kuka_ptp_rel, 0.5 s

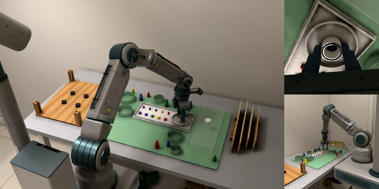R joints -4 47 -31 93 30 48 12, 592 -161 41, 0 0 -100, -78 -62 0, 37. Torso joints 529. Base. Camera -516 -505 1026, 72 36 -59, 42 -90 -4

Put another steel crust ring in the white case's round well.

PTP_REL {A1 -0.10, A2 -0.19, A3 -0.11, A4 -0.05, A5 -0.12, A6 0.24, A7 0.11}
GRIP(47.7)
